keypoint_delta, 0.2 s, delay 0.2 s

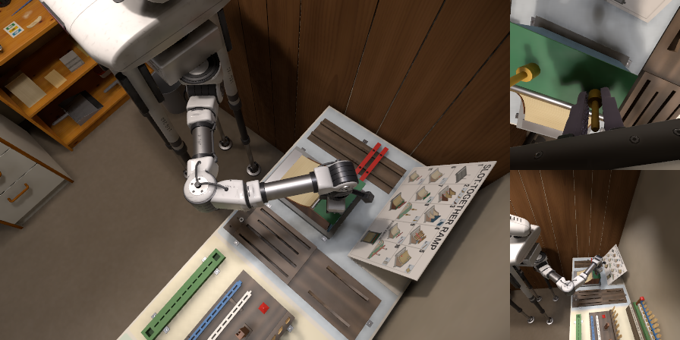R 151 975 300, 0 100 0, -10 0 -100, 18. Base. Camera 1106, -8 91 40, 100 9 0

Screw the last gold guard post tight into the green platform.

R500505500500501494501501506 B500500500
